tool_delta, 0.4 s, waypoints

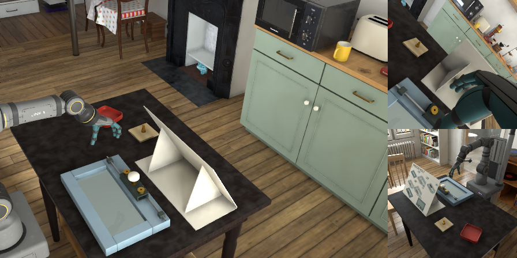R -244 886 1121, 0 100 0, 82 0 58, 77, tips 13 -7 104, 20 81 106, 5 84 105. Base. Camera 1851, 5 59 81, 100 -8 0

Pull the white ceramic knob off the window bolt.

R404496543500500501479t500512500i500492500m500489500 B500500500
